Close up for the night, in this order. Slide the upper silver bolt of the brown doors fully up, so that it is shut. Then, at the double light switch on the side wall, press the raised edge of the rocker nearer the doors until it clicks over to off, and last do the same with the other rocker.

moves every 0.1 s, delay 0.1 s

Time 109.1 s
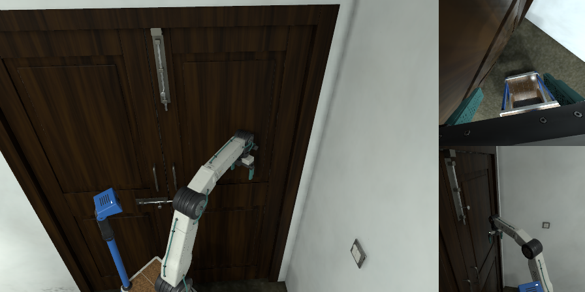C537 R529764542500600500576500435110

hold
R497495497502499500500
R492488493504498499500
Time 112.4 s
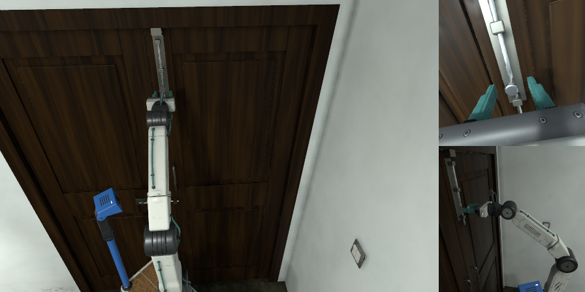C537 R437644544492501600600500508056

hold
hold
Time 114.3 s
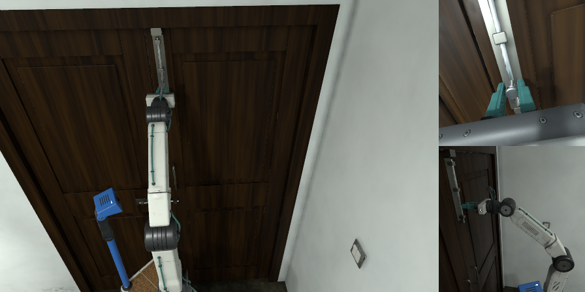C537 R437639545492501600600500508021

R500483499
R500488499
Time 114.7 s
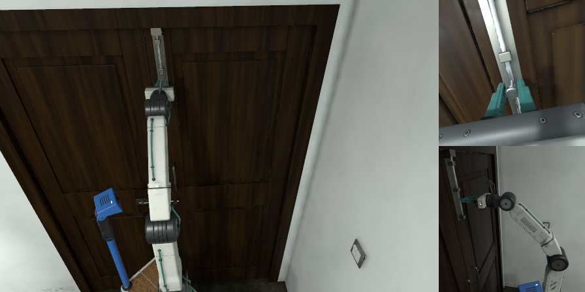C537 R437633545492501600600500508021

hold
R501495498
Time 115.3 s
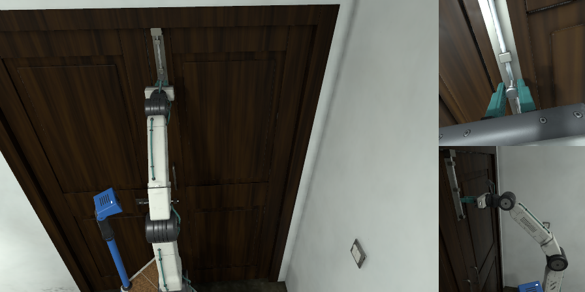C537 R437632545492500600600500508036

hold
hold
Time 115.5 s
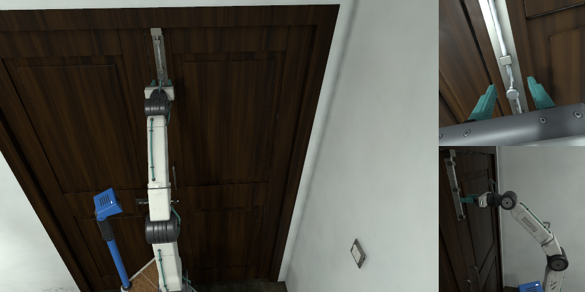C537 R437632544492500600600500508056

hold
hold
hold
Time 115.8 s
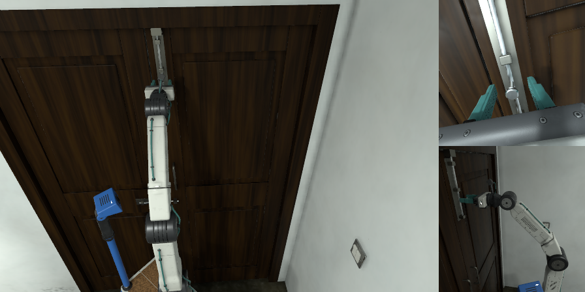C537 R437632544492500600600500508056

R501510495498500500500
R503520489496500500500
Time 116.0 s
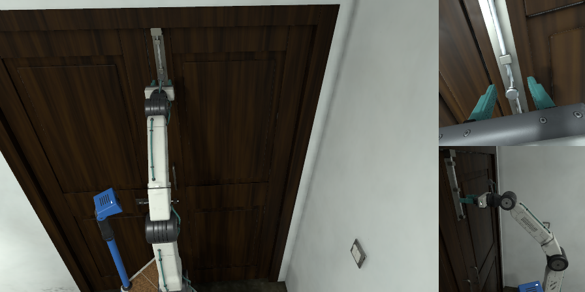C537 R437635543492502600600500508056

R511526483494502500500
R521531483493505500500
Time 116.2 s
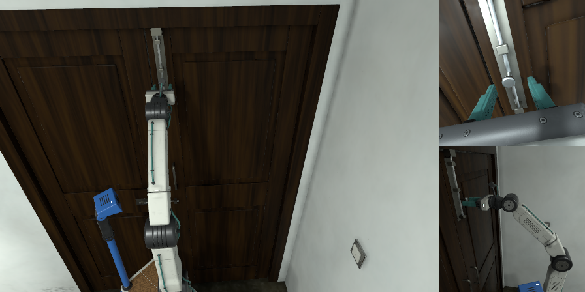C537 R439640540493505600600501507056

R532530480493508501500
R540529479493510502500
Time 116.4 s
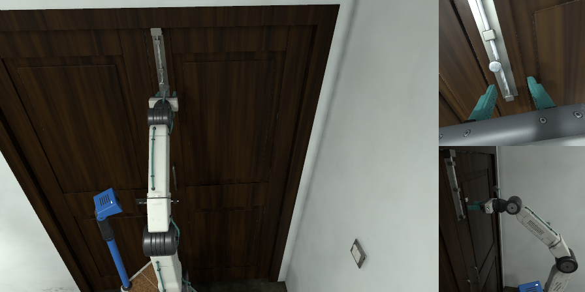C537 R446646536499510600600501501056

R544528480494511502500
R546526480495512502500
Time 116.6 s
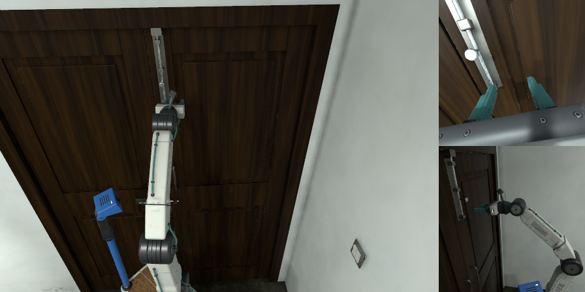C537 R456653531507514599600503493056

R547526480495512502500
R547526479495513502500
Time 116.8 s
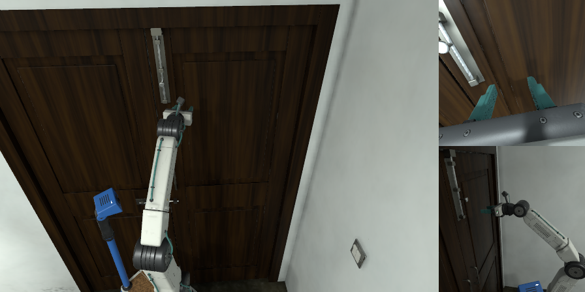C537 R466658527515518597599504484056

R547526480495514502500
R547526479495514502500
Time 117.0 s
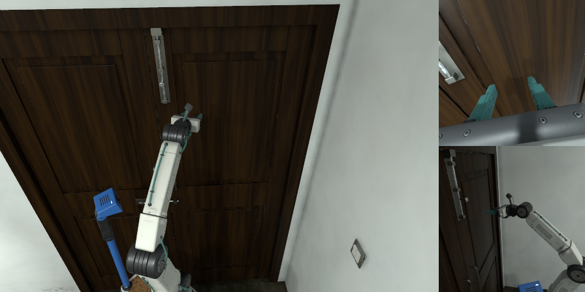C537 R476664522524521595596505474056

R547526479495513502500
R547526479496513503489
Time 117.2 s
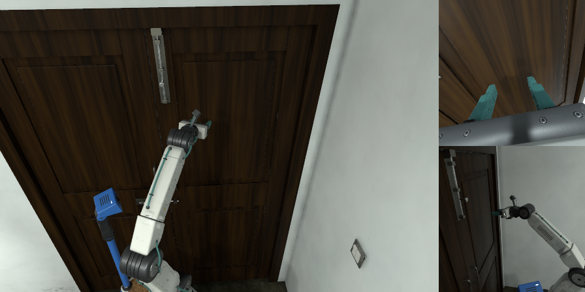C537 R486670517533525591594505465056

R547526479496514503500
R547526478496514502476
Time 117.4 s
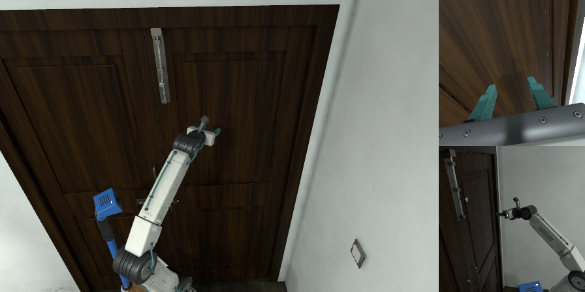C537 R496676513541528587589507456056

R546526478496514502500
R546526477496514502480
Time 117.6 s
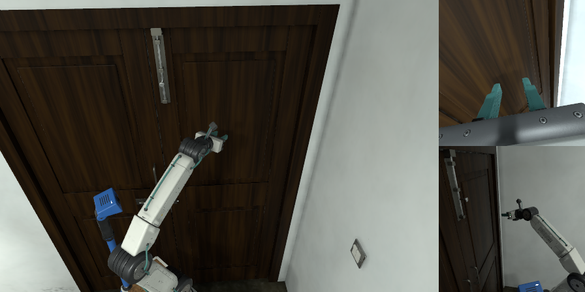C537 R506682508549531582584507447032

R546526477496513502500
R545526476496513502489
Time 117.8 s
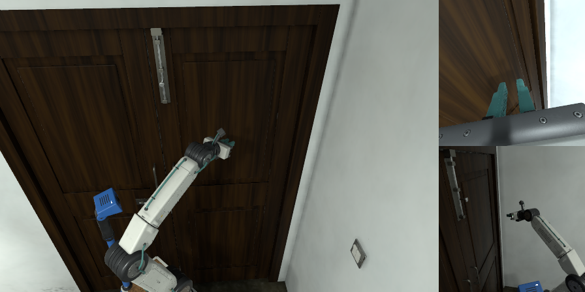C537 R519689501557535574578506437006

R545526476496513503500
R545526476496512503495
